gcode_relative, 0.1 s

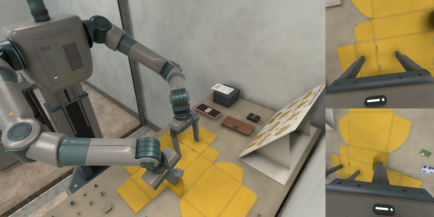R 749 7 52, 2 35 -94, -4 -94 -35, 0. L 666 205 16, 17 -1 -98, -5 -100 0, 119. Base. Camera 1050 -301 715, -58 56 -60, 73 68 -8

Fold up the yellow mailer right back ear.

T1 G91 G1 X0.0 Y4.7 Z-8.6 A0.3 B0.0 C0.0 S0.5
T2 G91 G1 X0.0 Y0.3 Z-0.1 A0.0 B0.0 C0.0 S119.0
